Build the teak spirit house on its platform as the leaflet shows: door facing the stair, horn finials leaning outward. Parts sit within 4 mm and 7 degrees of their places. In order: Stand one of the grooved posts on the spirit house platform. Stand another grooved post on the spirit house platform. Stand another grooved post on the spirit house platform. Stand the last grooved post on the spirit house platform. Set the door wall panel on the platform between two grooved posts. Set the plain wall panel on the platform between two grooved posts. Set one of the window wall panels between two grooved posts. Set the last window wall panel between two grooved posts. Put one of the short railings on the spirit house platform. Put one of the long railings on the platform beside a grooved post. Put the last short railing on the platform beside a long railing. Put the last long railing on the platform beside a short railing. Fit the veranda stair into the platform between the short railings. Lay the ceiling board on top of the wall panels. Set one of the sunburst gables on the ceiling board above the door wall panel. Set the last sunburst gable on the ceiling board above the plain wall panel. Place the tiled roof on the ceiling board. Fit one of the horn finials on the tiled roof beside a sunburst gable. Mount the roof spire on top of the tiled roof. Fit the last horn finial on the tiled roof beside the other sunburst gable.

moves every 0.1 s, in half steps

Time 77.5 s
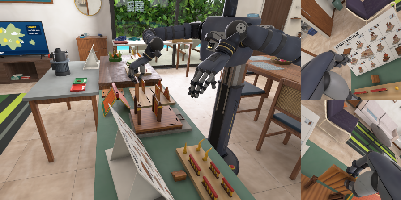C526 R482584480495600500403495477001t515538624i524553625m506553625r490543556l478542551e499534566 L550561400500600500585500553096t515512623i521394624m504394625r487393622l472396602e648534401

R500516500
R500522500
R500524500
R500520500
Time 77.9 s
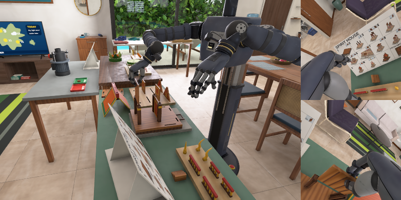C526 R482587480494600500403494477001t515538624i524553625m506553625r490543556l478542551e499536566 L550561400500600500585500553096t515512623i521394624m504394625r487393622l472396602e648534401

R501512502
hold
hold
R500500500
R500502500
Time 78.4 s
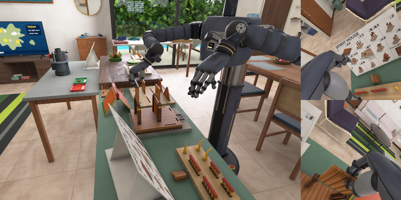C526 R482589480494600500403494477001t515538624i524553625m506553625r490543556l478542551e499537567 L550561400500600500585500553096t515512623i521394624m504394625r487393622l472396602e648533401

R500518500
R500534500
R500552500e504522499
R500564500e505524496
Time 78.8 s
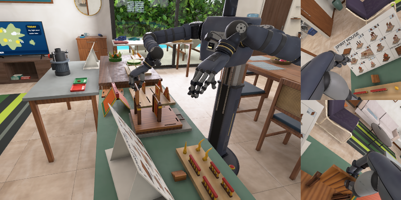C526 R482596480494600500403494477001t515538624i524553625m506553625r490543556l478542551e500540566 L550561400500600500585500553096t515512623i521394624m504394625r487393622l472396602e648534401

R500572500e507530495
R500570500
R500562500
R502550499
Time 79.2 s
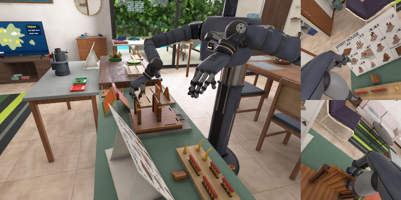C526 R482611480494600500403494477001t515538624i524553625m506553625r490543556l478542551e502547565 L550561400500600500585500553096t515512623i521394624m504394625r487393622l472396602e648534401

R501536502
R501526502
R500516500
R502510499
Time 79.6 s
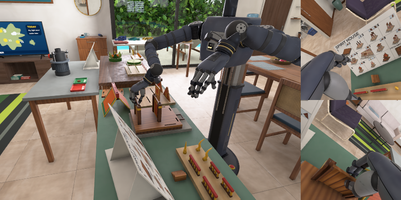C526 R482617480494600500403494477001t515538624i524553625m506553625r490543556l478542551e503551564 L550561400500600500585500553096t515512623i521394624m504394625r487393622l472396602e648534401

R500504500
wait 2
Rt501509497i499495498m500496498
Rt499500500i500499500m500499500
Rt500498500i500502500m500502500
Rt500497500i500503500m500503500
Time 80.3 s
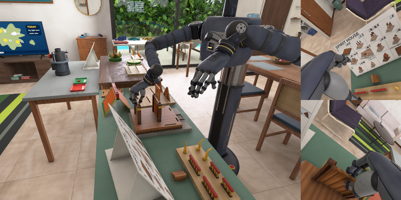C526 R482618480494600500403494477004t515536624i524554625m507554625r490543556l478542551e503551564 L550561400500600500585500553096t515512623i521394624m504394625r487393622l472396602e648534401

Rt500497500i500504500m500504500
Rt500492500i500509500m500510500r500499502l500499501
Rt500495500i500509500r500497503l501497503
Rt500496500r500498506l501498505
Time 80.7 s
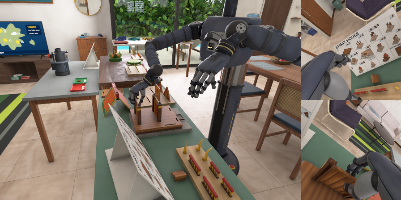C526 R482618480494600500403494477018t515530624i524562625m507563625r490541558l478540552e503551564 L550561400500600500585500553096t515512623i521394624m504394625r487393622l472396602e648534401

Rr500499504l500499503
Rr500500503l500500502
R500490500r500500502l500500502
R500472500r500500502e494480500
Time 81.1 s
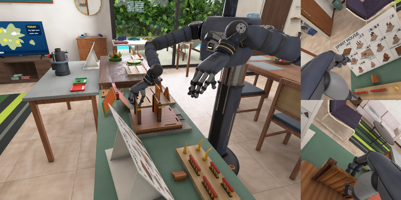C526 R482617480494600500403494477022t515529624i524565625m507565625r490540562l478539556e503551564 L550561400500600500585500553096t515512623i521394624m504394625r487393622l472396602e648534401

R500450506r500500502
R501434519r500500502l500500502
R501430542r500500502
R503440571r500500502
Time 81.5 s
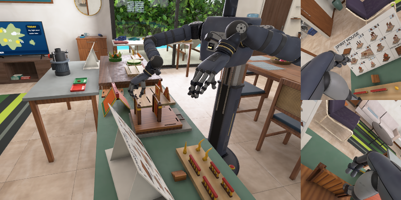C526 R482607482494600500403494477022t515528624i524565625m507565625r490540564l478539558e500544570 L550561400500600500585500553096t515512623i521394624m504394625r487393622l472396602e648534401

R504454592499498498500l501500501e490468593
R503466601e497472601
R502474604e505474605
R505482605
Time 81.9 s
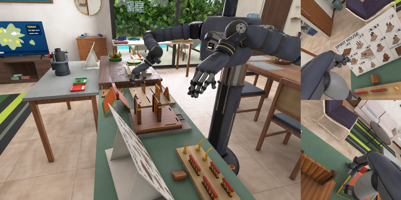C526 R483597505494600499403494476022t515528624i524565625m507565625r490540566l479539559e499538591 L550561400500600500585500553096t515512623i521394624m504394625r487393622l472396602e648534401

R505488605502498499500
R503492606
R504496607
R504498607499500498500
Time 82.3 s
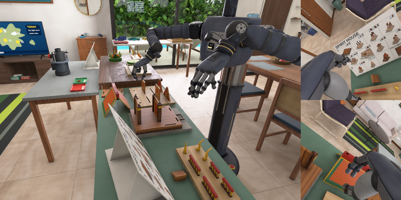C526 R484595527494600500403494475022t515528624i524565625m507565625r490540566l479539559e506535614 L550561400500600500585500553096t515512623i521394624m504394625r487393622l472396602e648534401

R505502605
R505504605499498498500
R505508605
R503512606
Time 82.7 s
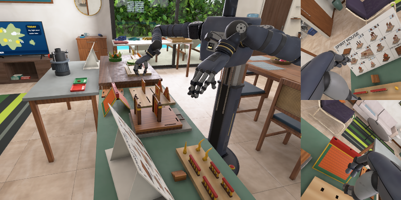C526 R485595550495600499404495474022t515528624i524565625m507565625r490540566l479539559e521531636 L550561400500600500585500553096t515512623i521394624m504394625r487393622l472396602e648534401

R503516606
R503518606500498500500
R504522603
R506526602e583474546
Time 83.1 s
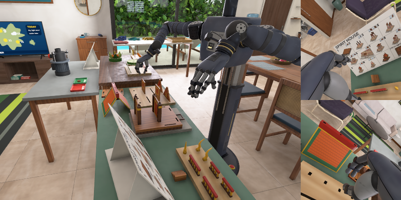C526 R486599572495600499404495473022t515528624i524565625m507565625r490540566l479539559e540525651 L550561400500600500585500553096t515512623i521394624m504394625r487393622l472396602e648534401

R505534600499500498500e578478537
R502542597
R502552587
R501558572
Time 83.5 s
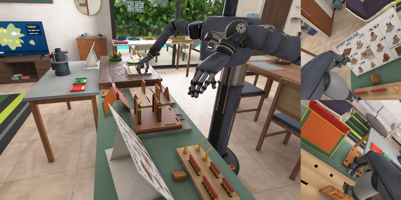C526 R487608592496600498404495473022t515528624i524565625m507565625r490540566l479539559e553520657 L550561400500600500585500553096t515512623i521394624m504394625r487393622l472396602e648534401

R502558551
R502552527
R502536510500498500500
hold
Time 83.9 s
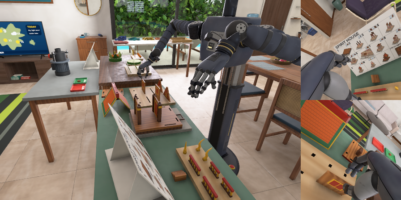C526 R487618600496600498404496473022t515528624i524565625m507565625r490540566l479539559e552522656 L550561400500600500585500553096t515512623i521394624m504394625r487393622l472396602e648534401

R500502500
hold
hold
R498514501
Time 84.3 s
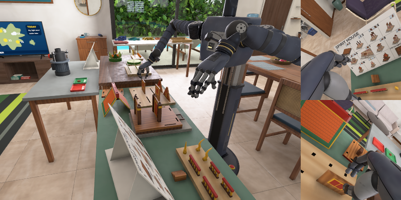C526 R487619600496600498404496472022t515528624i524565625m507565625r490540566l479539559e552522656 L550561400500600500585500553096t515512623i521394624m504394625r487393622l472396602e648534401

R498530501
R500536500
R500534500
R500528500
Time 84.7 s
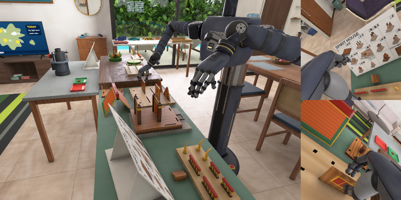C526 R487627600496600498404496472022t515528624i524565625m507565625r490540566l479539559e548524655 L550561400500600500585500553096t515512623i521394624m504394625r487393622l472396602e648534401

R500520500
R502510499
hold
hold
Rt500503500i500497500m500496500
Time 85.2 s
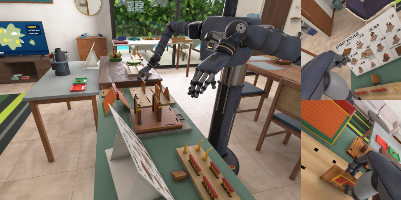C526 R487629600496600498404496472022t515528624i524565625m507565625r490540566l479539559e546525654 L550561400500600500585500553096t515512623i521394624m504394625r487393622l472396602e648534401

Rt500504500i500496500m500495500
Ri500496500m500495500
Rt500503500i499495500m500495500
Rt500503500i499495500m500495500
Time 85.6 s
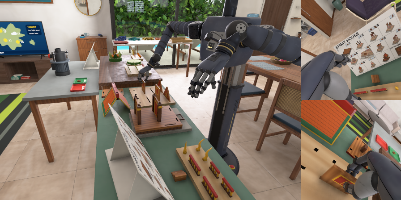C526 R487629600496600498404496472013t515532624i524561625m507560625r490540566l479539559e546525654 L550561400500600500585500553096t515512623i521394624m504394625r487393622l472396602e648534401

Rt500503500i500495500m500495500
Rt500503500i500495500m500495500
Rt500503500i500495500m500495500
Rt500504500i500495500m500495500
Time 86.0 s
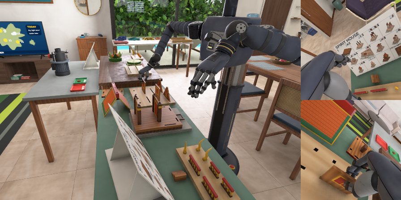C526 R487629600496600498404496472004t515535624i524555625m507554626r490540566l479539559e546525654 L550561400500600500585500553096t515512623i521394624m504394625r487393622l472396602e648534401

Rt500502499i500499499m500498499
Rt501510497i499497498m499496497r500500498l500500499
Rt502518493i498494497m499493495r500500497l500500497
R498498501t502520493i498492497m499491495
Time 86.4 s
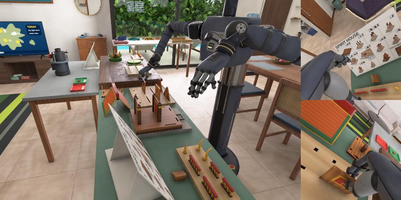C526 R487629600496600498404496472002t515537624i524554625m506553625r490540564l479539558e546525654 L550561400500600500585500553096t515512623i521394624m504394625r487393622l472396602e648534401

R498486501i498491497r500500497
R500470500m499490495r500500497l501501498
R503450497l501501498
R503434490r500500497l501501498
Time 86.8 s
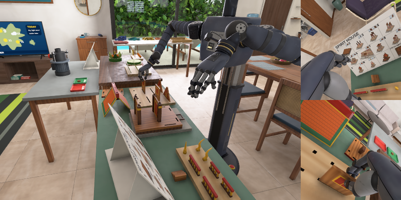C526 R487623600496600498404495472001t515537624i524553625m507553625r490540561l479540555e550523656 L550561400500600500585500553096t515512623i521394624m504394625r487393622l472396602e648534401

R504418471500492500500l500500498
R505410451500484500500r500500497l500500498
R507416433500476500500
R507426421500470500500r499501498l500501498
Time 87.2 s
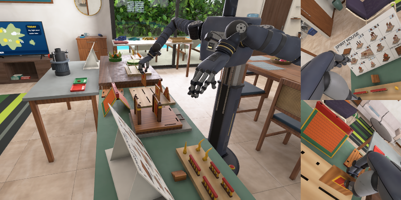C526 R488605590496600498407495463001t515537624i523553625m507553625r491540558l479540553e554517657 L550561400500600500585500553096t515512623i521394624m504394625r487393622l472396602e648534401

R510434411500466500500
R510442405500464500500
R511448402500464500500r500501499l500501499
R510454400500464500500
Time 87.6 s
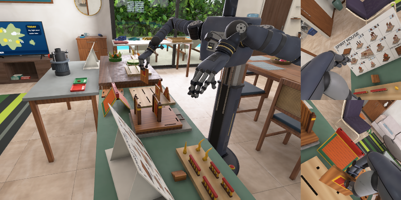C526 R490592571496600498420495440001t515537624i523553625m507553625r490541557l478541551e547519654 L550561400500600500585500553096t515512623i521394624m504394625r487393622l472396602e648534401

R509458398500462500500
R510462394498462501500r500502499
R510466394498464501500
R510470394500464500500
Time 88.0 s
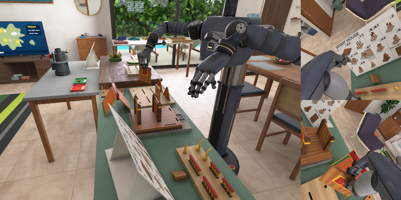C526 R492585551497600496437495423001t515537624i523553625m507553625r490542556l478542551e532527646 L550561400500600500585500553096t515512623i521394624m504394625r487393622l472396602e648534401

R512472393500462500500e421536431
R511474391498462501500e424528422
R511478391498462501500e428522414
R513482391500462500500e431520406
